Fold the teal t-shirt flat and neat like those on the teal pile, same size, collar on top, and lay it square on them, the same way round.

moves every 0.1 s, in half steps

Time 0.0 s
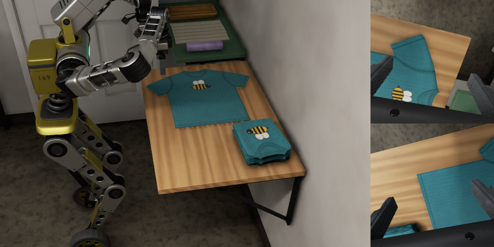C539 R475735622500600500483500599110e459692553 L452752695500600500483500598110e410708752

hold
R510502492
R525502483500500498500
R537504473
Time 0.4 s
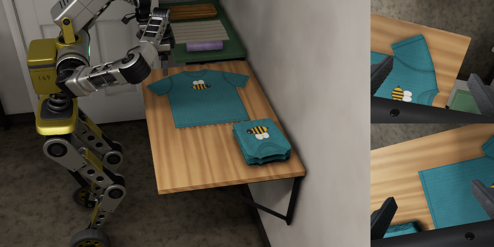C539 R478735620501600500483500599110e459693552 L452752695500600500483500598110e410708752

R543506468500500496500
R549506464500500496500
R556504462500500494500
R562506458502500494500
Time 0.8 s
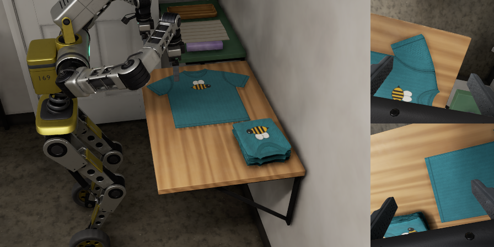C539 R490736612504600501483500599110e458696548 L452752695500600500483500598110e410708752

R564508454502500494500
R568508451500500494500
R570506451500500494500
R570506451500500494500e500508494
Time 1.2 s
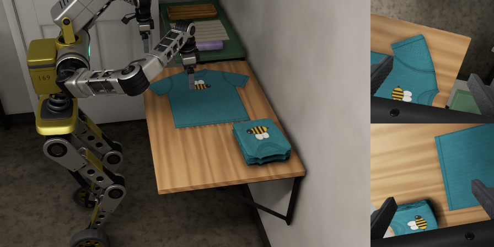C539 R505738601508600502483500599110e458700545 L452752695500600500483500598110e410708752

R572508451500500494500e498504496
R570506451500500494500
R568506451500500494500
R564508454500500494500
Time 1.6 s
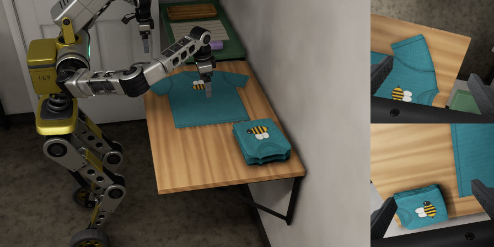C539 R521739590512599502483500598110e459701545 L452752695500600500483500598110e410708752

R562508458500500494500
R556504462500500494500
R551504464500500494500
R545506468
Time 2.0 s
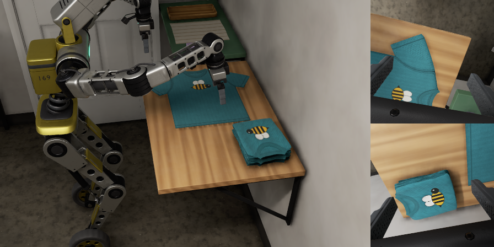C539 R533741581515599503482500598110e461703548 L452752695500600500483500598110e410708752

R539504472500500496500
R525502483
R510500492
hold
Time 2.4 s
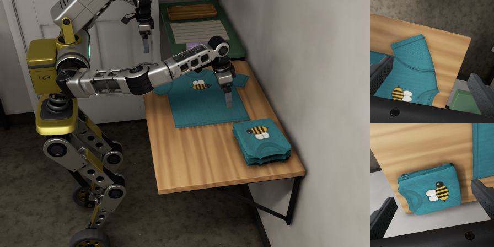C539 R537741578517599503482500598110e462704551 L452752695500600500483500598110e410708752

hold
R498502502500502500460 L500500500500500500460
R496506506500506500460 L504504502500506500460
R492512510500512500460 L510510504500512500460
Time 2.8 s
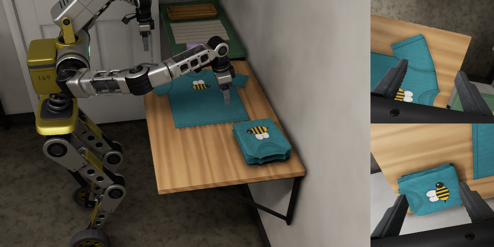C539 R537742578517599503484500599074e462704551 L453752695500600500484500599070e410709752

R490516512502516502476 L514512507500516500500
R490516512502516502500 L514512507500516500500
R489518514502518502500 L516514507500518500500
R487520516502520502500 L516516507500520500500
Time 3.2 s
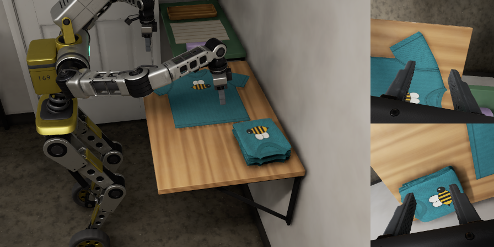C539 R534746582516599501499499600050e462705549 L456756696500600500499500600050e411711752

R485522517502520502500 L518516507500522500500
R483522517502522502500 L520516507500522500500
R483524517502524502500 L520518509500524500500
R483526519502526502500 L522520511500526498500
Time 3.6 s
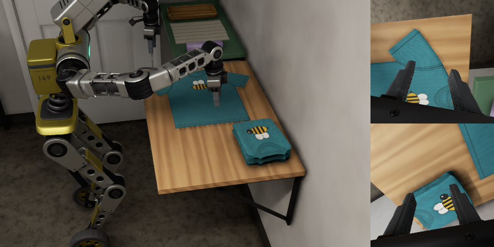C539 R530751586514599500517498598050e462707548 L461760698500600500517500599050e413713752

R483526519502526504500 L522520509500526500500
R483526521502528504500 L524520509500526500500
R481530523502528502500 L524522509500528500500
R479530521502528502500 L524522511500530498500
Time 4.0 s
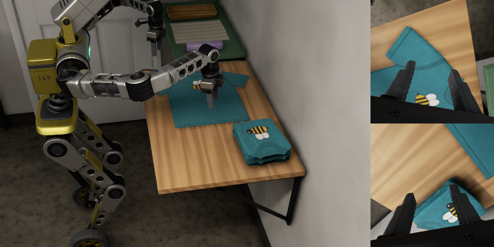C539 R526757590512599498538497593050e462709548 L466764700500600500538500593050e415715751

R479528521502530504500 L524522511500530498500
R481528523502530504500e502502504 L526522511500530500500e508504494
R481530525504530502500e502504502 L526524511500530500500
R479530523504530502500e504504504 L526522511500530500500
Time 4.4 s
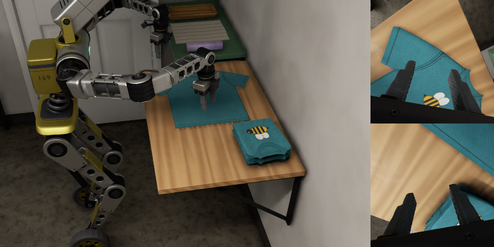C539 R522764596510600498558496581050e463710548 L471769703500600500558500581050e417717750

R479532523502530504500e504508506 L526522511500530500500
R479530523502530504500 L526522511500530500500
R479530523502530504500 L524524511500530500500
R481528523502530502500 L524522511500530498500
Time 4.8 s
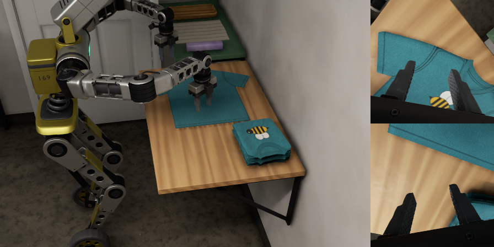C539 R517771601506600497576497565050e464712550 L477774705499600500576501565050e419719749

R481528523502528502500 L524522511500528498500
R481528521504528504500 L524522509502528500500
R481526519504526504500 L524520509502526500500
R483526519502526502500 L522518509500526500500
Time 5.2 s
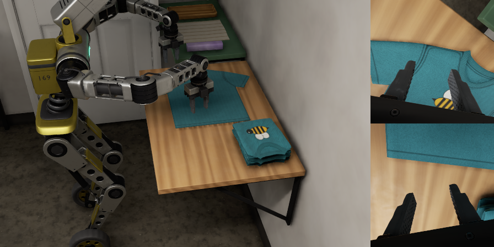C539 R514776605504600498586498550050e465714551 L482779707500600500586500550050e422722747

R483524521502524502500 L520518509500524500500
R485524519502522502500 L520518509500522498500
R485522517502522502500 L518516509500522498500
R485520515502520502500 L516514509500522500500
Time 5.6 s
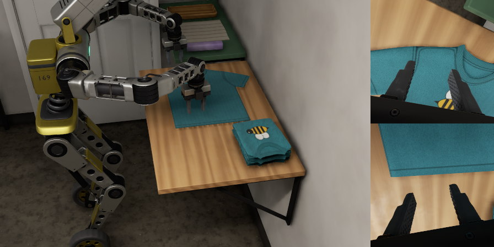C539 R510782610502600499595499532050e466716553 L486783709500600500595500532050e424724746

R487518514502518502500 L516514507500518500500
R489518514500518502500 L516514505500516500500
R489516514500516502500 L514512507500516500500
R492512512502512502500 L510510504500514500500
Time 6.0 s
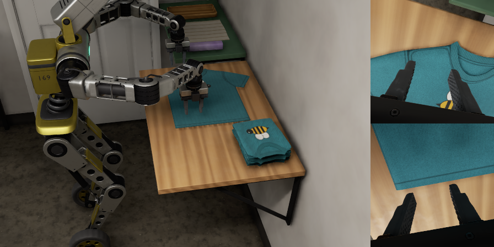C539 R507786613500600499598500519050e467718555 L489786711500600500598500519050e426725744

R496508506502508500500 L506504502
R498502502
L500500500
hold
R500502498 L500502500
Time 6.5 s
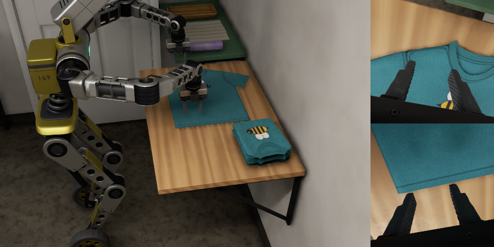C539 R507786613500600500599500517050e467718555 L490786711500600500598500517050e426725744

R500510498 L500512502e500494502
R500522500 L500522502e500500498
R500532500 L502530500
R500538500 L502538500
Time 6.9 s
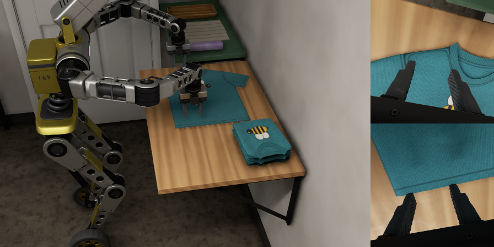C539 R507791613500600500599500517050e467720555 L490791711500600500598500518050e426726743

R500540498 L502540502
R500540498 L502540502
R500534498 L502534502
R500528498 L500526500
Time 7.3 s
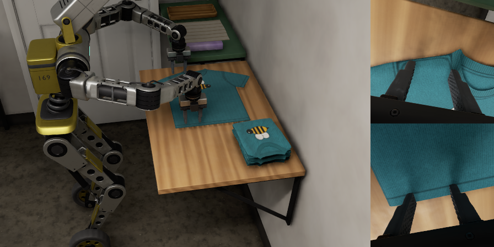C539 R507799613500600500599500517050e467725555 L490799711500600500598500518050e427730743

R500514500 L500516500
R500504500
hold
hold
R500504500 L500502500
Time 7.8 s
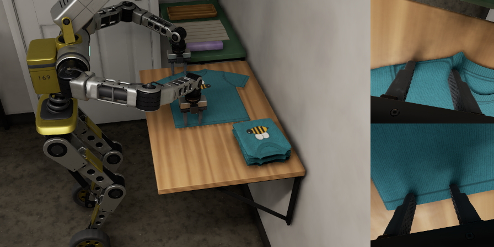C539 R507801612500600500599500517050e467726556 L490801711500600500598500518050e427731742

R500506500 L500506500
R500508500 L500508500
R500508500 L500508500
hold
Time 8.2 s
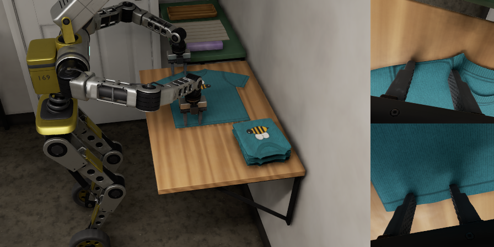C539 R507802612500600500599500517050e467726556 L490802711500600500598500518050e427732742

hold
R500508500500500500497 L500506500500500500497
R500508500500500500496
R500508500500500502508 L500506500500500502497
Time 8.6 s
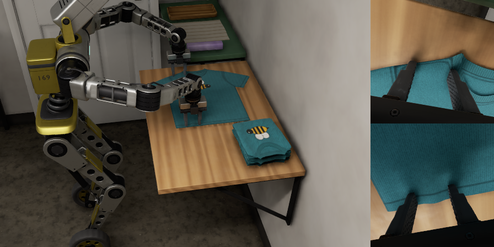C539 R507802612501600500599499517047e467726556 L491802711501600500598499518047e427732742

R500508500500500502497
L498506500500500500497
R500508500500500500497
L498506500500500502497
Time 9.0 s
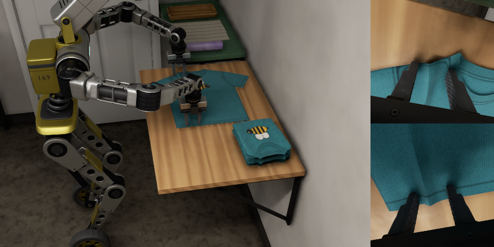C539 R507802613500600500599500517042e467726556 L491802711501600500598499518041e427732742

R500508500500500500497
L500506500500500502497
R500508500500498500497
L498506500500500502497
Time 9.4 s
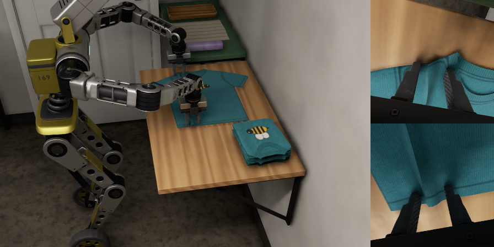C539 R507802613500600500598500517036e467726556 L491802711500600500598500518035e427732742

R500508498500500500497
L498506500500500500497
R500508498500500500497
L500506502500500502497
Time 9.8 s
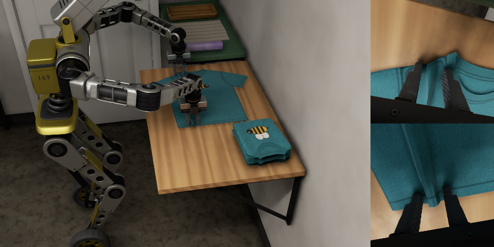C539 R507802613501600500598499517031e467726556 L491802711501600500598499517030e427732742

R500508498500500502497
L498506500500500502497
R500508500498500500497
L498506500500500500497
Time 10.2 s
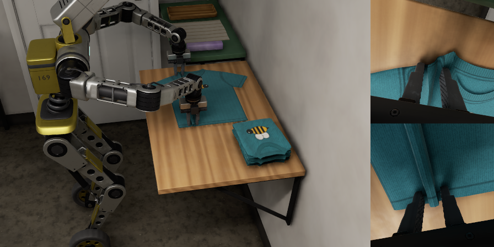C539 R507802613500600500599500517025e467726556 L491802711500600500598500517024e427732742

R500508498500500500497
L500506500500500502497
R500508500500500500497
L498506500500500502497
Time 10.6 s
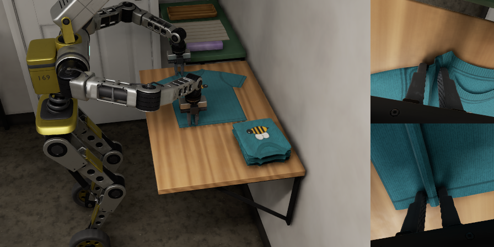C539 R507802613501600500599499517020e467726556 L491802711500600500598499517018e427732742

R500508498500500502497
L498506500500500502497
R498508500500500500497
L498506500500500500497
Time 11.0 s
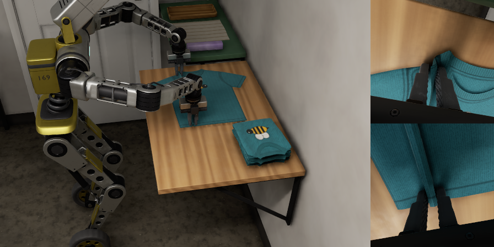C539 R507802613500600500599500517015e467726556 L491802711500600500598500517013e427732742

R500508498500500500497
L500506502500500502497
R500508498500500502497
hold
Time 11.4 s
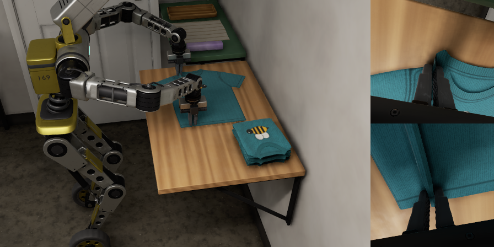C539 R507802613501600500599499517009e467726556 L491802711500600500599500517005e427732742

R500508500498500500497 L498506500
hold
hold
hold
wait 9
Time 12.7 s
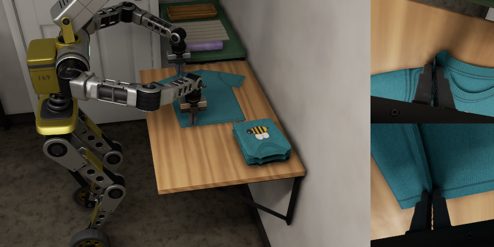C539 R507802613500600500599500517004e467726556 L491802711500600501599499517005e427732742

R500496498500500500497 L498494500498500502497
R498484498e500484496 L498482500
R498472500 L498472502500500500500
R496464500 L496466500500500498504
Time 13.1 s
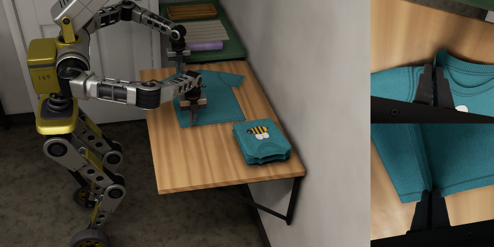C539 R507799612501600500599500517003e467723556 L490798712500600500599500517004e427730743

R496462498 L494462498500500500500
R494462498500500502504 L494460500
R492458498 L492458500
R490456500 L488458500
